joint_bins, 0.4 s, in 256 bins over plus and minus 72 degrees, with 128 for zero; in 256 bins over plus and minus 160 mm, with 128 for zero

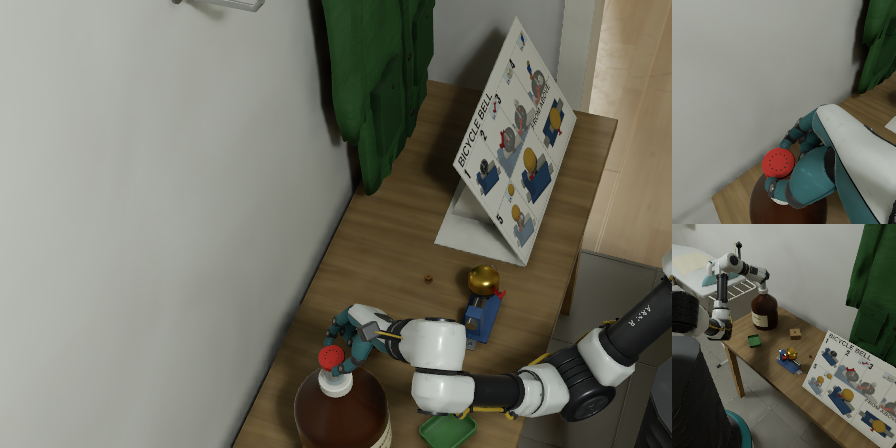R joints 37 2 97 -42 -95 95, 573 -369 323, 65 -12 -75, -17 -98 1, 24, tips 15 19 124, 15 72 125, 6 45 64, -10 43 57, -22 42 51. Torso joints 332. Base. Camera 774 441 1727, -17 -59 -79, -92 39 -9

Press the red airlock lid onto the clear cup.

127 128 128 128 129 129 23 128 128 128 128 128 128 128 128 128 128 128 128 128 128 128 128 128 128 128
